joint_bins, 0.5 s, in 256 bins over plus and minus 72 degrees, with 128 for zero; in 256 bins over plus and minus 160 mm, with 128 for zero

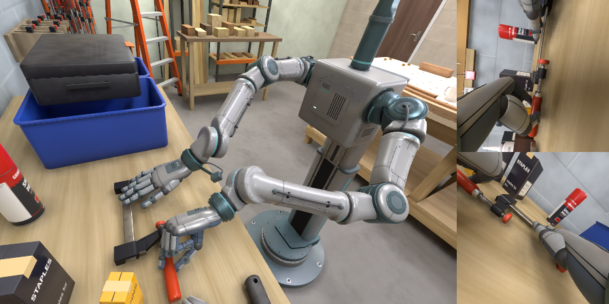R joints 102 -11 42 43 -84 -46 88, 756 62 -23, 23 -1 -97, 97 -4 23, 26, tips 55 104 75, 27 141 91, 4 149 97, -18 142 92, -39 120 81. L joints 56 34 132 76 -6 59 171, 776 258 17, 49 52 -70, -86 42 -29, 0, tips 16 -38 120, 15 -69 122, 7 -32 73, -8 -28 66, -17 -31 57. Torso joints 787. Camera 801 469 470, -40 -68 -61, -89 44 9

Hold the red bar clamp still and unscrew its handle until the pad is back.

128 128 128 129 128 128 129 64 128 128 128 128 128 128 128 128 127 128 128 128 128 128 128 164 103 116 70 163 161 73 0 128 128 128 128 128 128 128 128 127 128 128 127 128 128 128 128
